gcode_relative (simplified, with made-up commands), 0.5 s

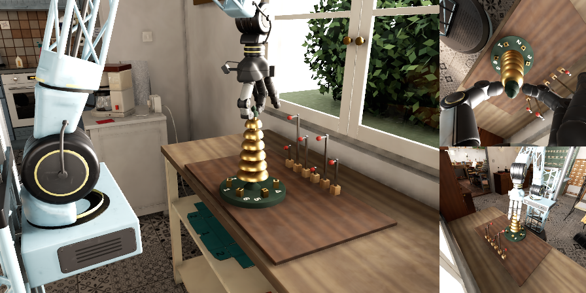R 608 128 271, 1 0 -100, 84 54 0, 34, tips 0 -30 158, 30 124 157, 0 28 160, -30 123 159. Base. Camera 41 -703 529, 45 83 -33, 88 -48 -2

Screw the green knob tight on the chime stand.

G91 G1 X-1.4 Y0.5 Z0.0 A-0.5 B0.1 C46.4 S34.6
